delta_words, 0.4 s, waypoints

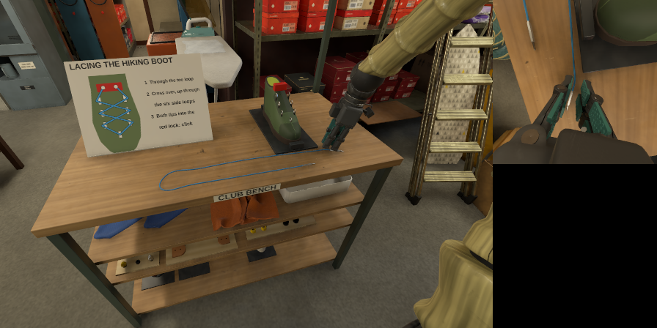R 287 437 648, -20 98 3, 17 0 99, 18. Camera 471, 0 63 77, 100 0 0

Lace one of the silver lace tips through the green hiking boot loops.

R left 6 away 1 tipleft 3
